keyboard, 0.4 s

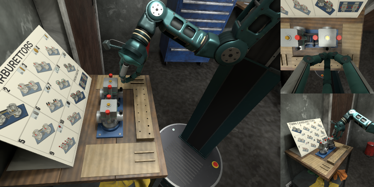R -29 383 445, -26 97 -2, 41 13 90, 0, tips 0 -8 153, 7 4 153, -6 4 153. Base. Camera 520, 5 72 69, 100 -8 0

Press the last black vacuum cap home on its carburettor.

> d11 r15 w11 l1 z2 thumb 0 -12 3 index 10 6 3 middle -11 7 3
